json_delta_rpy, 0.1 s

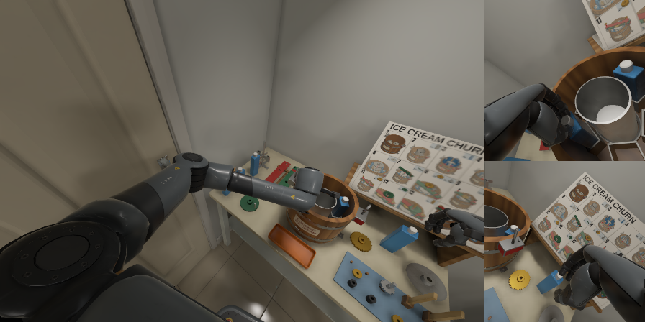R 537 -410 264, 0 0 -100, 100 -1 0, 26, tips 17 25 124, 25 68 124, 6 68 124, -13 40 67. L 616 -42 180, 4 -1 -100, -100 -5 -4, 12, tips 16 -31 123, 25 -62 125, 6 -57 124, -14 -43 57. Base. Camera 127 33 741, 68 29 -67, 39 -92 0

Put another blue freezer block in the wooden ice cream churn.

{"right": {"grip": 0.28}, "left": {"position": {"x": -0.2, "y": 0.7, "z": -1.4}, "grip": 0.00, "thumb": {"thumb_x": -1.8, "thumb_y": 10.8, "thumb_z": 4.2}, "index": {"index_x": 0.0, "index_y": -5.3, "index_z": 1.9}, "middle": {"middle_x": 0.0, "middle_y": -5.1, "middle_z": 2.9}}}
